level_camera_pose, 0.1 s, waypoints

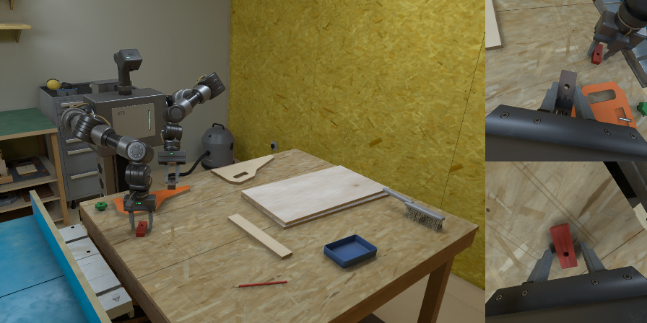R -348 788 1274, 0 100 0, -100 0 -8, 54. L -264 686 1464, 8 77 -64, -99 0 -12, 30. Base. Camera 808, 1 38 93, 100 -4 0
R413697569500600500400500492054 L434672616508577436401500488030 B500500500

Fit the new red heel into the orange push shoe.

R413697569500600500400500491000 L434672616508577436401500488000 B501500500
